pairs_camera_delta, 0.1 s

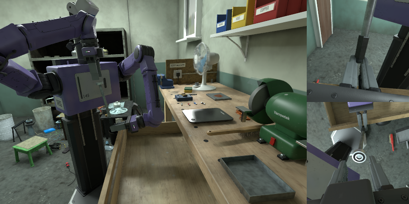R -251 -117 707, 7 92 39, 9 38 -92, 46. L -194 126 774, -97 24 3, -3 -26 97, 10. Camera 501, -4 -95 -30

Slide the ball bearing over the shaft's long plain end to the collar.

R: position x=-1 y=+0 z=+0 rotation rx=+4.8 ry=+6.9 rz=+7.5 | L: position x=+0 y=+0 z=+0 rotation rx=+0.0 ry=-0.1 rz=+0.2 grip=-10
